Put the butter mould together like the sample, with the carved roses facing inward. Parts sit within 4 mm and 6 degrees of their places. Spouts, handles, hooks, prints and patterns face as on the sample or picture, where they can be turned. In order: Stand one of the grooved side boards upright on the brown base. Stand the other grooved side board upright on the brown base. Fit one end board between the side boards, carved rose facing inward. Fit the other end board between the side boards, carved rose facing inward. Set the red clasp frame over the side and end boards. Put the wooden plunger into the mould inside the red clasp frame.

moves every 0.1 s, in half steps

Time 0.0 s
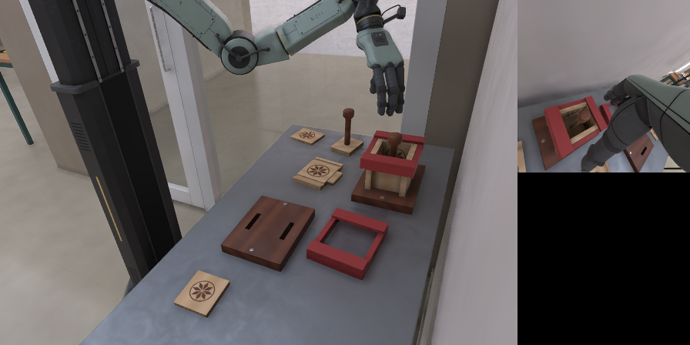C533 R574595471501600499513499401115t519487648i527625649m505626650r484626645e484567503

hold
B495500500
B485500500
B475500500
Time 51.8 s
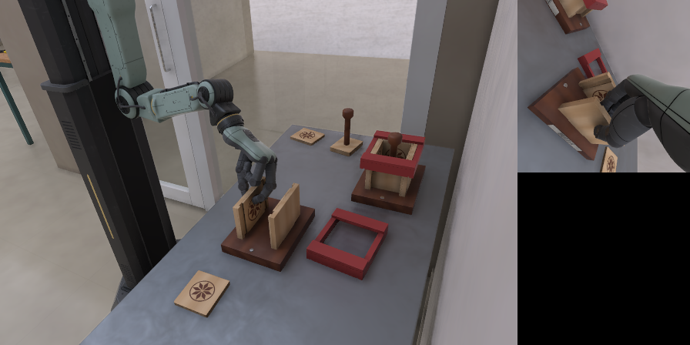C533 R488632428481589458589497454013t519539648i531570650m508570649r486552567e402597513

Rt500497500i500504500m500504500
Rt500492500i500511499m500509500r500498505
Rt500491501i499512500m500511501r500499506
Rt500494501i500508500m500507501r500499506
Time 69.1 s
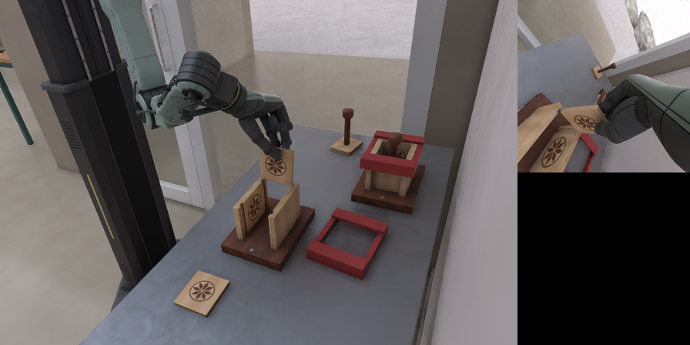C533 R505605432541590482546497589005t520544649i531567650m508568650r487551568e429591477

R500510500
R500508500
R502506501
R503506499
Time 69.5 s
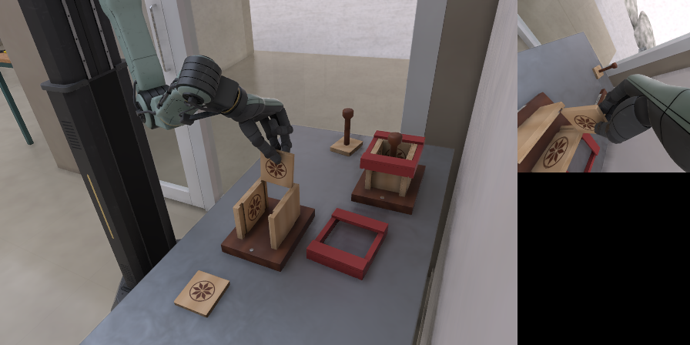C533 R505607432541589482546497589005t520544649i531567650m508568650r487551568e429591478

R500508500497500497500
R495510502496500494500
R491512505497500492500
R494512504
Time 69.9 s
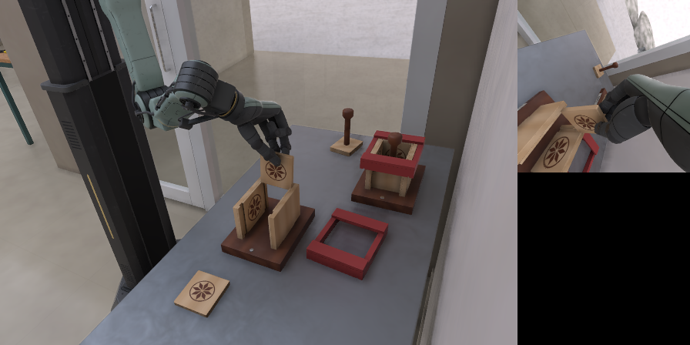C533 R504609432544587480546497589005t519544649i531567650m508568650r487551568e427592480

R497506501499500497500
hold
hold
R499514502499500497500t504526489i497486494m499488493
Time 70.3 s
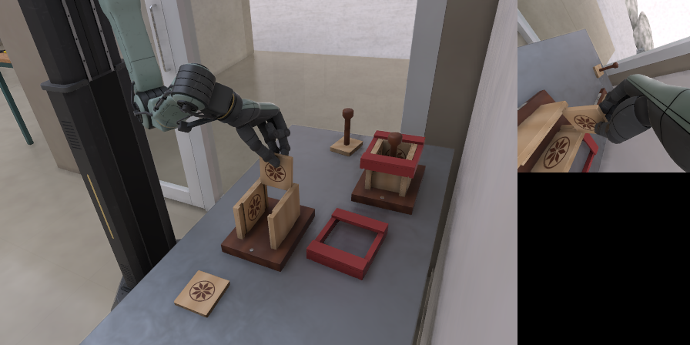C533 R504609433545587479546497589005t519544649i531567650m508568650r487551568e426593481

R497528503496500494500t505532486i496483493m499485492
R497540501498500495500
R498548499499500497500t505533486i497483493m499485492
R500556500
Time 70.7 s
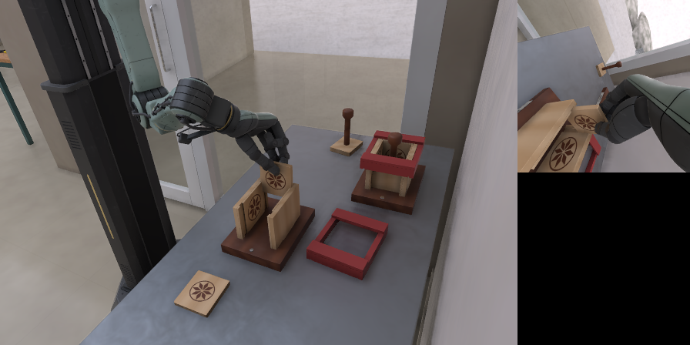C533 R503617433548585478546497589004t519544648i530567650m508567649r487551568e423594485

R502556501500502500500
R502548501
R502538501
R501530498
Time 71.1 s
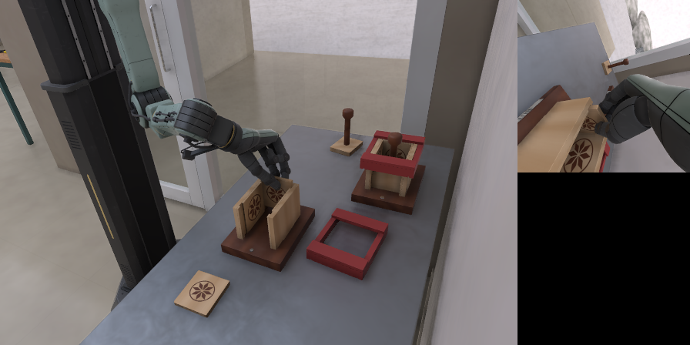C533 R503626433548585478547497588004t519544648i531567650m507567649r487551568e422595488

R501528498
R501526498
R501524498
R501520498500500500500
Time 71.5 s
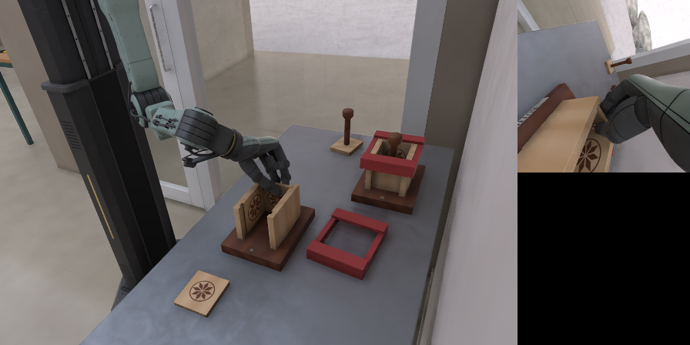C533 R503630433548585477547497588004t519544648i531567650m507567649r487551568e421595488

hold
R503518499
hold
Rt504525490i497487495m500489495
R503512499t501509497i499496498m500496498
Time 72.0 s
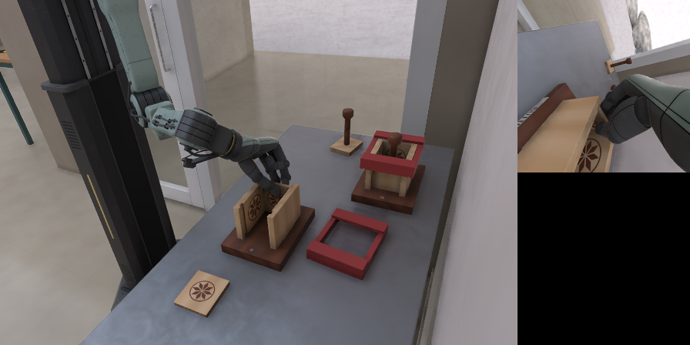C533 R503630433549584477547497588004t518544648i531567650m507567649r487551568e421595488

R503508499t500499500i500501500m500501500
hold
R501506498i500501500
Rt501500500m500501500
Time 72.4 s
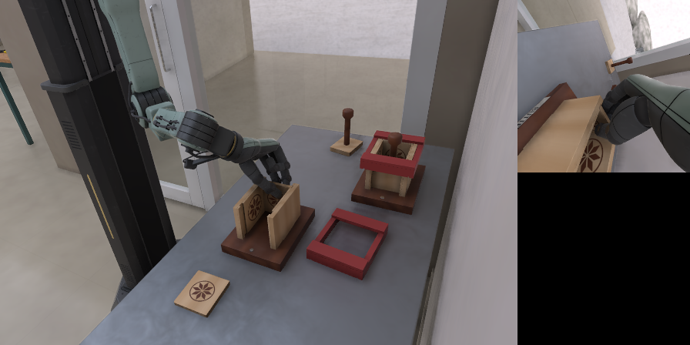C533 R503631433548585478547497588008t518542649i531569650m507569649r487551568e421595488

Rt501498500i500503500m500503500
Rt501493500i500508500m500507500r500499503
Rt501491500i500511500m500510500r500498507
Ri500508500m501507500r500497508
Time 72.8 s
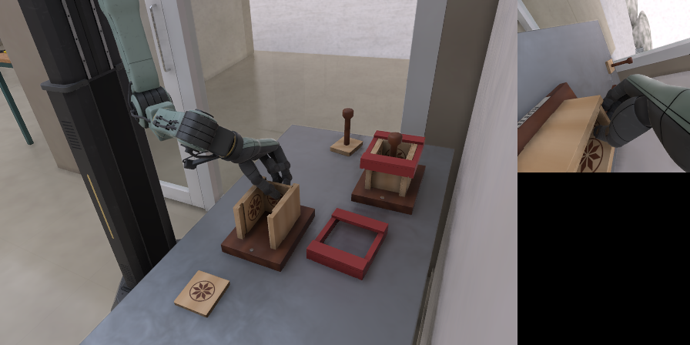C533 R503631432548585478547497588018t519538649i531574650m507574649r487551569e421595488

Rr500499507
R500496500r500500505
R500482500r500500503
R498466499500502500500t500499500i500501500m500502500
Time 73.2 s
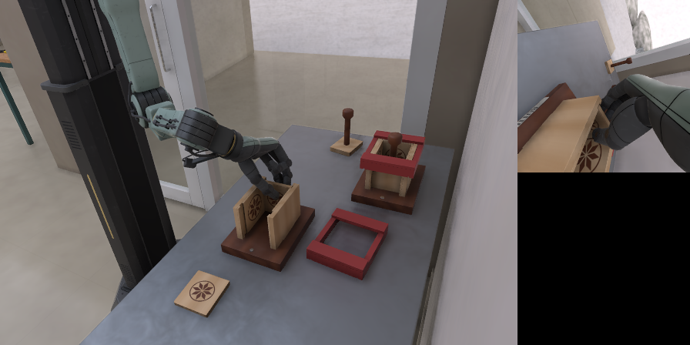C533 R503629432548585478547497588029t519532649i531580650m508580649r487549579e421595488

R493452491498510499500t500495500i500504500m500505500r500500501
R483446482497520497500t500492500i500508500m500508500
R476454475495528496500t500490500i500510500m500510500
R470468468495534496500t500489500i500510500m500510500
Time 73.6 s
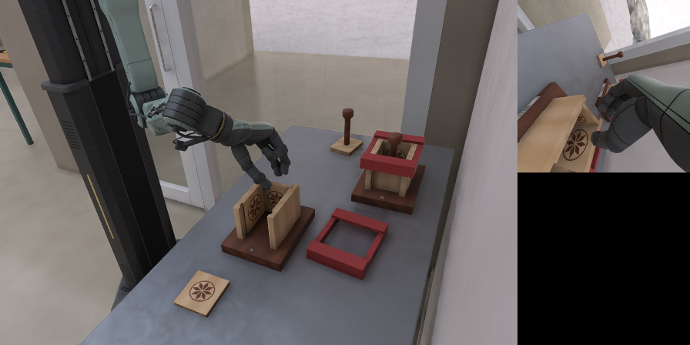C533 R500619429546583469558498581044t519525649i531588650m508588649r487549580e419596490

R469482465493536495500t500489500i500510500m500511500
R469494465491536496500t500489500i500511500m500511500
R468504463491534496500t500489500i500511500m500511500
R466512462491534496500t500489500i500511500m500510500
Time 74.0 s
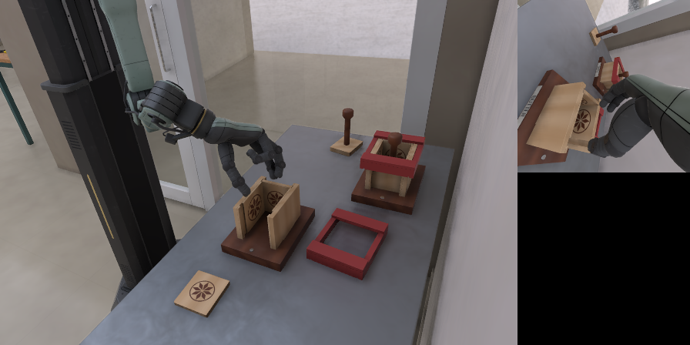C533 R492617420538580454578499563072t519511649i531602650m508602650r487549580e415597497

R467518460491536496500t500489500i500510500m500510500
R467520458491536496500t500491500i500508500m500508500
R467520458491536496500
R467522458490536498500
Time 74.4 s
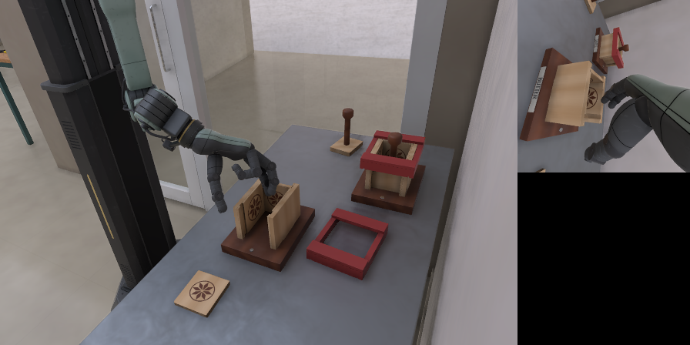C533 R484620410526576440592500539095t519499649i531613650m508613650r487549580e411598504

R468524457490536498500
R468526457491536496500
R471526455491536496500
R471528455491536496500
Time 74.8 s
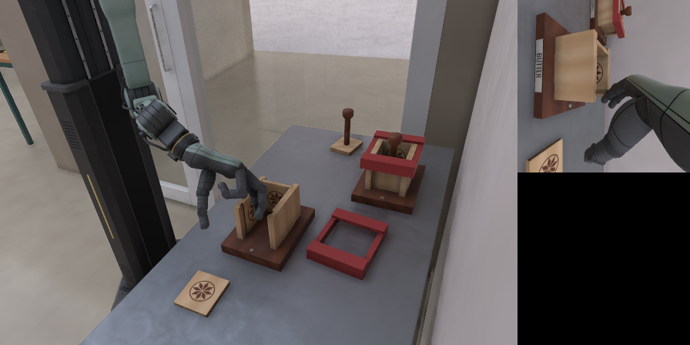C533 R477626400510572431599499513096t519498649i531613650m508613650r487549580e409598509

R473528456489536495500
R474530459490534498500
R475532461490534498500
R477534462490536498500
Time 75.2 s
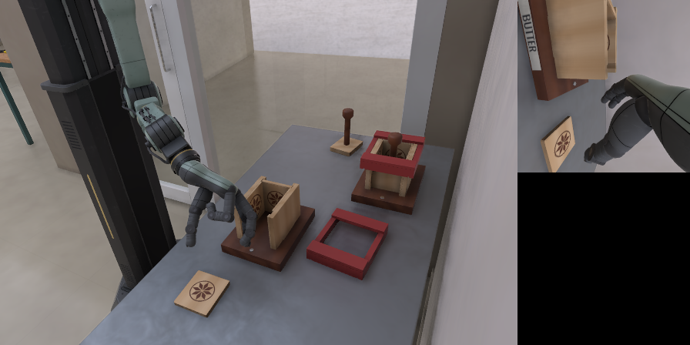C533 R470632390492567426599496486096t519498649i531613650m508613650r487549580e408598511

R478540465490536498500
R477542467490532498500
R477542471492528499500
R480540475494526498500
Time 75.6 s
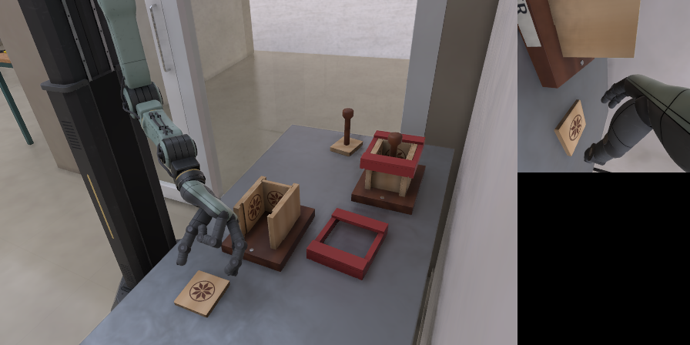C533 R464639383476563426593493465096t519498649i531613650m508613650r487549580e408598509

R484536481494522498500
R489528485494516500500
R493518491496510500500
hold
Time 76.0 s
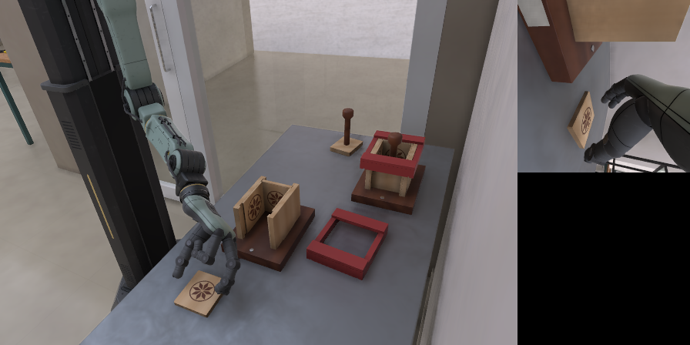C533 R460646379466560427587490451096t519498649i531613650m508613650r487549580e410598507

hold
hold
R500514500
R497528501501500498500
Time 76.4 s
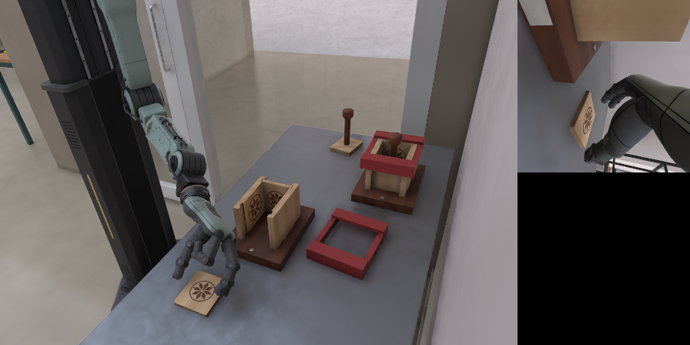C533 R460647379466560427587490451096t519498649i531613650m508613650r487549580e410598507

R499532502
R500526500t501501500m500498500
R500516500t501505500i500496500m500494500
R500508500t501508500i500493500m500491500
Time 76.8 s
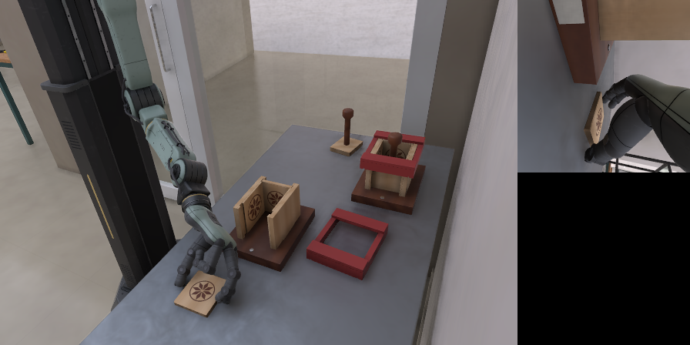C533 R460653379466560428586490451094t518499648i531612650m508611650r487549580e410598506

Rt502511500i500490499m500490500
Rt502511500i500489500m500495500
Rt502505500i500496500m500495500
Rt502500500m500499500
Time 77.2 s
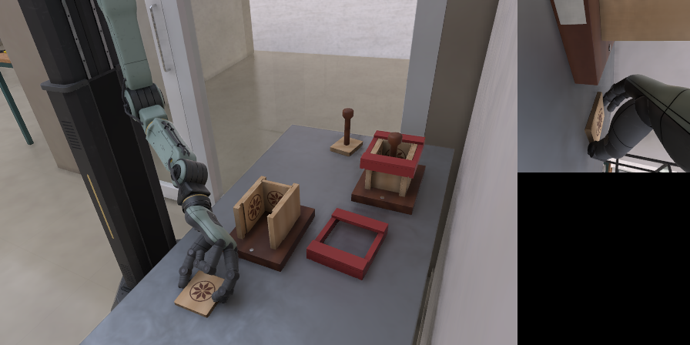C533 R460653379466560427586489451076t517508648i530604650m508601650r487549580e410598506

Rt502504501i500497500m500498500r500500499
Rt502507501i500496500m500498500r500500496
hold
R499496502t503507500i500494500m500498500r500500496
R499488502r500500497
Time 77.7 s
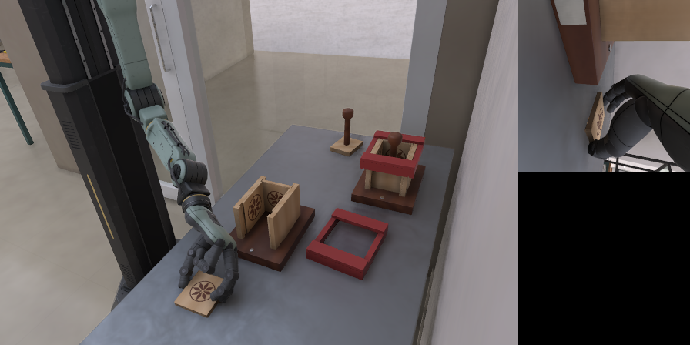C533 R460653379466560428586490451073t518509649i530604650m508599650r487549575e410598506

R500478500r500500497
R498470499500502500500t500506500r500501497
R497462501500506494500
R497460501502512486500r500501497
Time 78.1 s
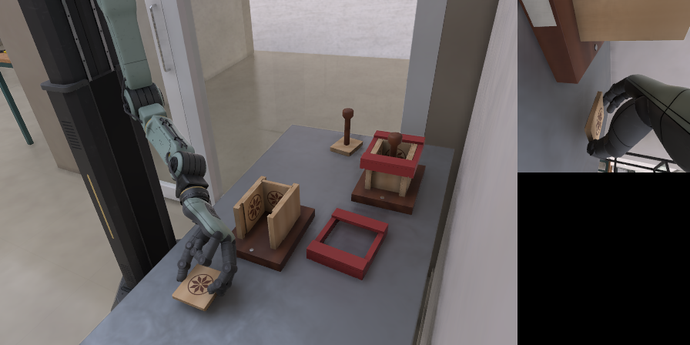C533 R459646379466561429585488449073t519509649i531604650m508598650r487550572e410598507

R495470502502518479500
R493482501502522475500
R493486501501524472500t500506500r500501498
R493486501501524472500
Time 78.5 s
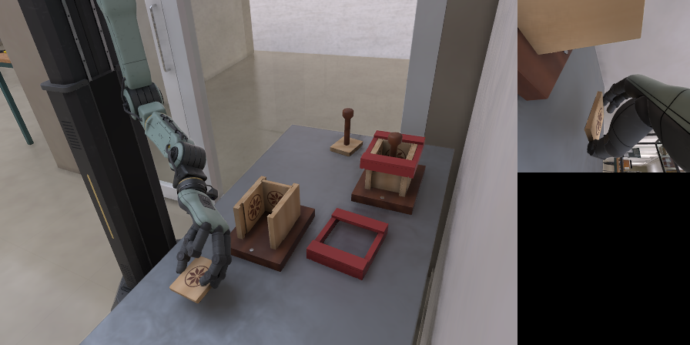C533 R458642380467568435573474436073t519509649i531604650m508598650r487550569e409598508

R492488503500524474500
R494488504500524474500
R495488502501524472500
R495488502501524472500
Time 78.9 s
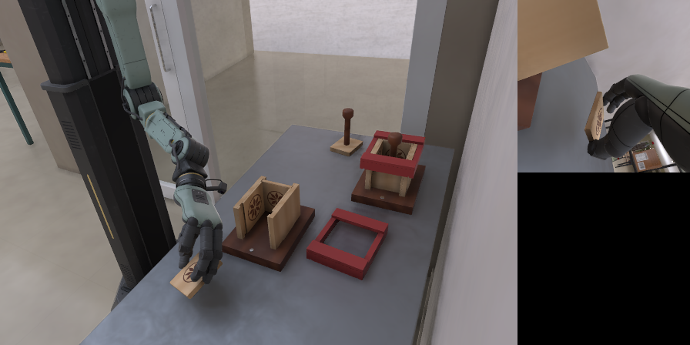C533 R457640381470574440556463426073t518509649i531604650m508598650r487551568e409598509

R495490502500524474500
R494490504500524474500
R497492503500524474500
R497494503500524474500
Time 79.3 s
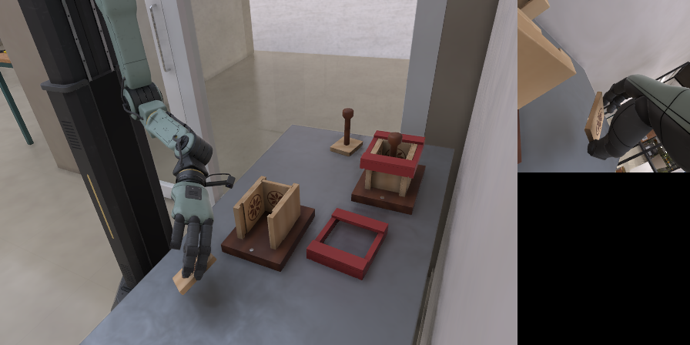C533 R456638382477581446529453417073t518509649i531604650m508598650r487551568e409598509

R495494502500526474500
R495494502500526474500
R497496503499524476500
R499496502499524476500
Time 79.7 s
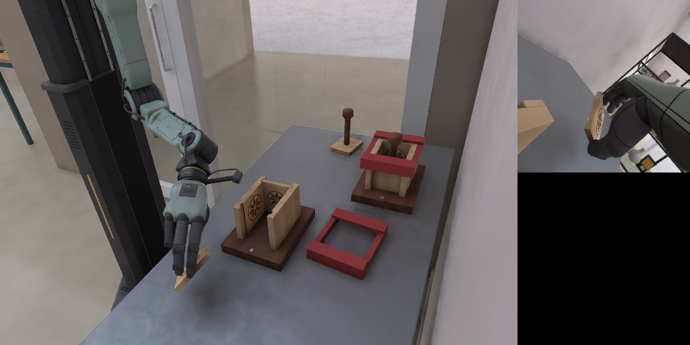C533 R455637382483584449506449414073t518509649i531604650m508598650r487551568e410598507

R497498501500526474500
R497498501500526474500
R499498502499526476500
R499498502499526476500
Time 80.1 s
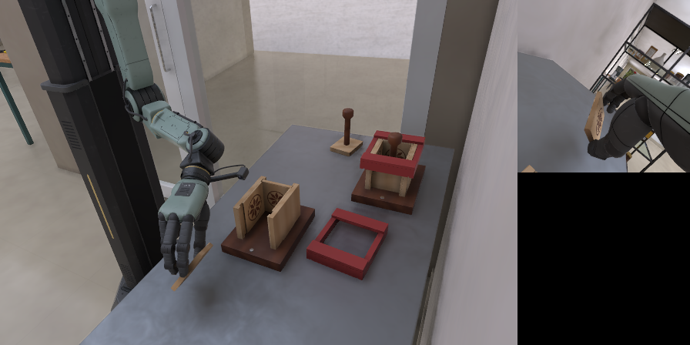C533 R455636383491587451476451416073t518509649i531604650m508598650r487551568e411598505

R499500502499526476500
R499502502499526476500
R500502500499526476500
R500502500499526476500
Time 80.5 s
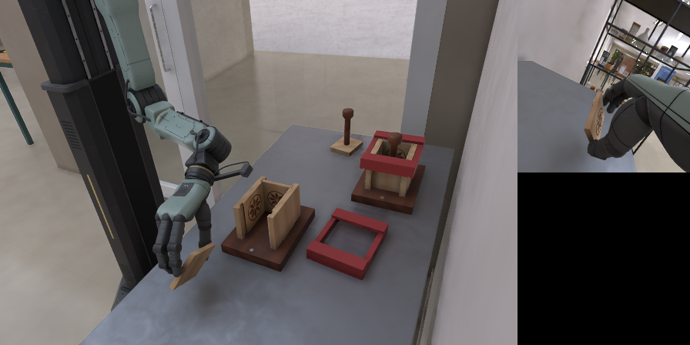C533 R455637383497587452453456423073t518510649i531604650m508598650r487551568e414597502

R499502502499526476500
R499500502497526475500
R499502502499526476500
R499504502499526476500
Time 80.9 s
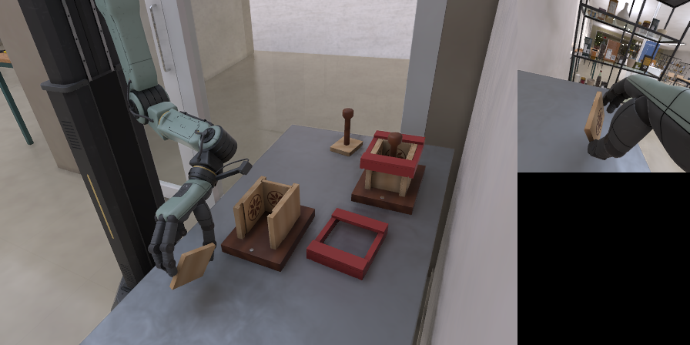C533 R456637383505586450429468437073t518510649i531604650m508598650r487551568e416597500

R502502501499526476500
R502502501500524474500
R499504502500524474500
R498504504499526476500
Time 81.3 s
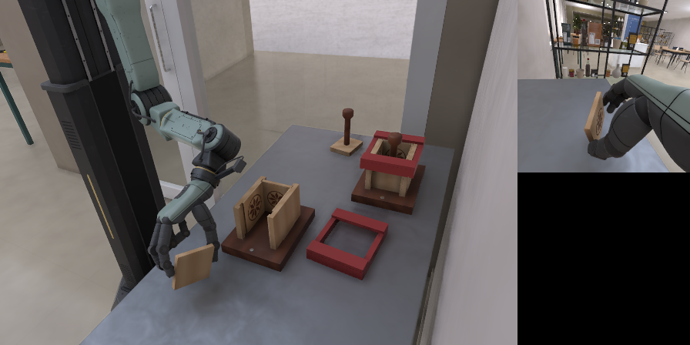C533 R456638384512584448413483453073t518510649i531604650m508598650r487551568e418597497

R501502503499526476500
R502504501499526476500
R499506502498524478500
R499506502499520480500
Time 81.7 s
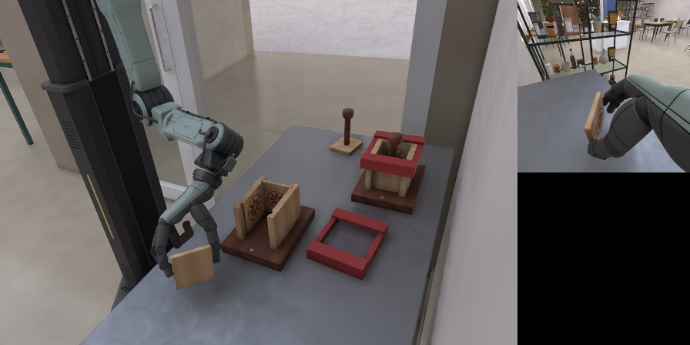C533 R456639384517581444404500471073t518510649i531604650m508598650r487551568e420596495

R499512502501512487500
R500518500500506496500
R500514500
hold
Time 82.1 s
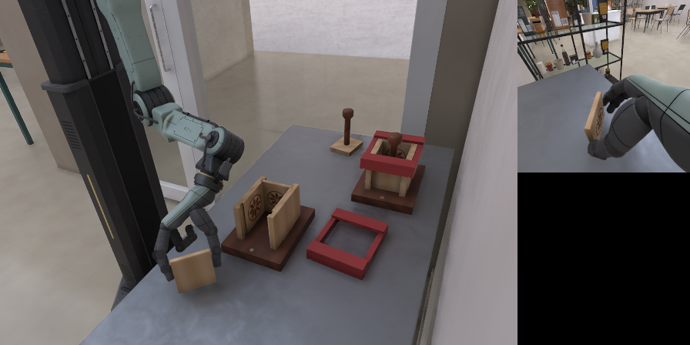C533 R456642384518580442403505477073t518510649i531604650m508598650r487551568e421596494

hold
hold
R499508502497500501500
R500514500495500502500
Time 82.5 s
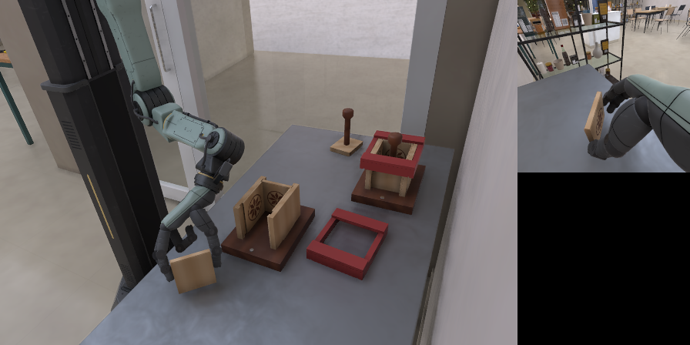C533 R456642384517579442403505477073t518510649i531604650m508598650r487551568e421596494

R500514500
R500510500t500504500i500495500
R500506500t500501500i500498500
R502504501t500499500i500501500
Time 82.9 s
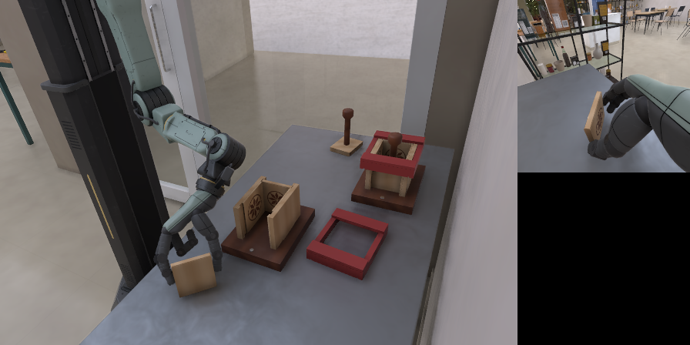C533 R456645384517578440403504477073t518509649i531605650m508598650r487551568e421596494

Rm500501500
Rt500499500i500501500m500502500
R500500500t500499500i500501500
Rt500497500i500503500m500504500
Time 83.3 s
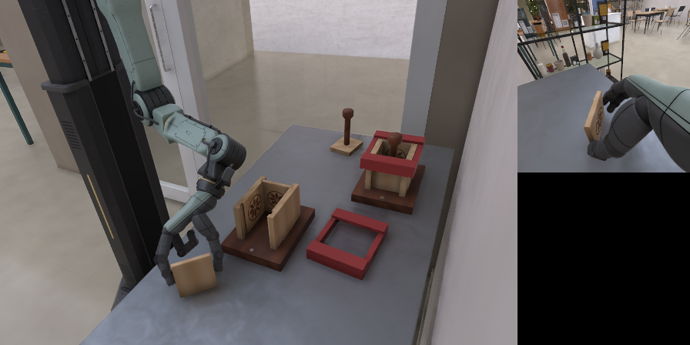C533 R456645384517579440403504477077t518508649i531607650m508600650r487551568e421596494

Rt501493500i500506500m500509500r500499503
Rt501491500i500508500m500513500r500499506
Rt501493500m500511500r500497508
R500502500t501496500i500502500r500499507
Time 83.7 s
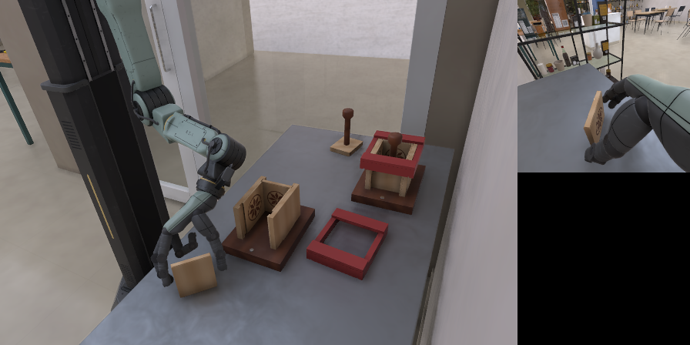C533 R456645384517579441403504477095t519499649i531615650m508612650r487549574e421596494

Rr500499505
Rr500500503
hold
Rr500500501
R500500500500498500500
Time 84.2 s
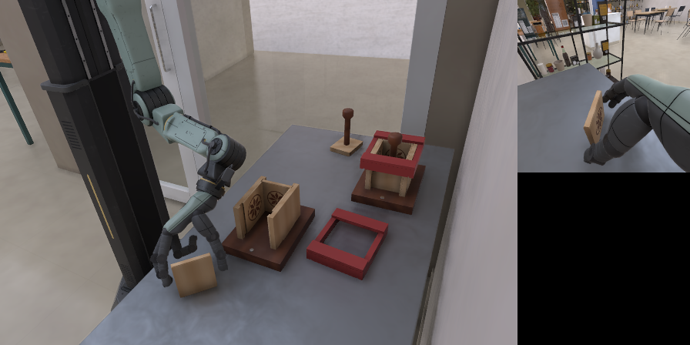C533 R456645384517579440403504477098t519498649i531615650m508614650r487548579e421596494

R497498503501492503500
R492496508502486505500
R487492510502480505500
R485492511503474508500
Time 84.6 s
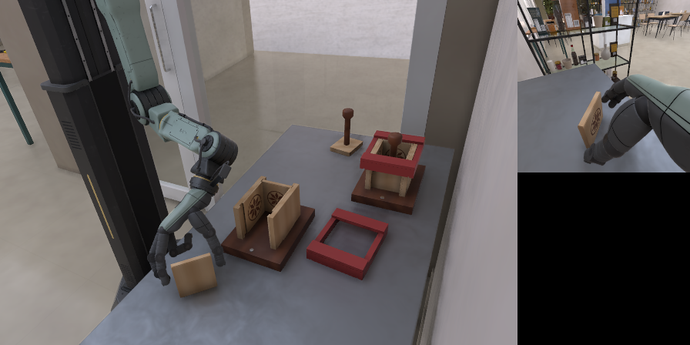C533 R455644386521580444406501465098t519498649i531615650m508614650r487548580e417597498

R485490509502472510500
R488490504502470510500t500502500i500497500m500497500
R488490497505470509500t500504500m500498500
R490490492505470509500t500501500i500499500m500499500
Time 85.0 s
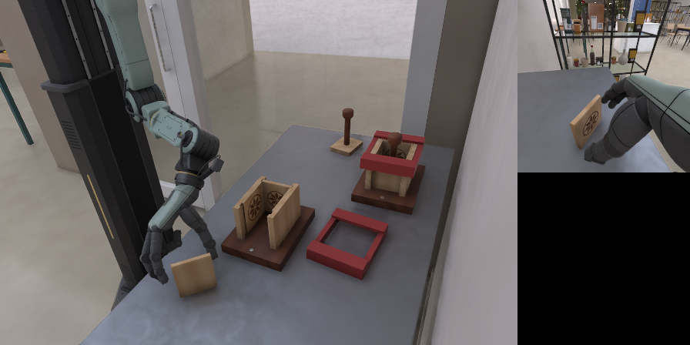C533 R452642386527584453417496444093t519500649i531612650m508613650r487548580e412598504

R492490488502470510500t500502500i500497500m500497500
R493490486502470510500t500504500i500495500m500495500
R493490484505470509500
R497490486505470509500t500504500i500495500m500495500
